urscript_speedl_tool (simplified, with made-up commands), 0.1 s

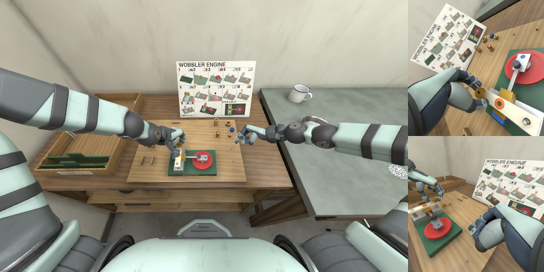R 137 456 315, -67 69 -26, -35 0 94, 0, tips 18 37 68, 14 41 105, 5 37 62, -9 34 56. L -108 484 321, 1 100 -2, -41 -1 -91, 29, tips 12 -19 104, 20 -60 105, 5 -60 105, -8 -34 55. Base. Head 0 53. Camera 596, 0 80 60, 100 0 0

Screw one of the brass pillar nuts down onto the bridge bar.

right: speedl(in_tool([0.000, 0.000, 0.000, 0.00, 0.00, 0.00]), a=5)
right: rq_move(255)
right: set_thumb([0.000, 0.000, 0.000])
right: set_index([0.000, 0.000, 0.000])
right: set_middle([0.000, 0.000, 0.000])
right: set_ring([0.000, 0.000, 0.000])
left: speedl(in_tool([-0.005, 0.000, -0.006, 0.01, 0.12, -1.84]), a=5)
left: rq_move(189)
left: set_thumb([0.000, -0.020, 0.000])
left: set_index([0.000, 0.030, 0.000])
left: set_middle([0.000, 0.020, 0.000])
left: set_ring([0.000, 0.000, 0.000])
set_base([0.000, 0.000, 0.00])
set_head([0.00, 0.00])
